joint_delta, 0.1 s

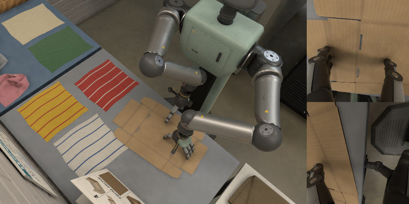R joints 96 -17 -124 130 -72 -27 56, 269 1 -12, 27 0 -96, -96 0 -27, 99, tips 0 -94 133, 23 103 129, 0 23 130, -23 103 129. L joints 99 28 -119 116 -64 -4 -91, 432 125 18, 1 0 -100, 6 -100 0, 126, tips 0 76 144, 23 -75 147, 0 -75 147, -23 -75 146. Torso joints 705. Base. Camera 917 223 1202, -44 -25 -86, -61 78 8

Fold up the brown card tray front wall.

R500500501500500500500499t500500500i500500500m500499500r500500500 L497506499506505497497500t500499501i500501500m500502500r500503502 B500500500
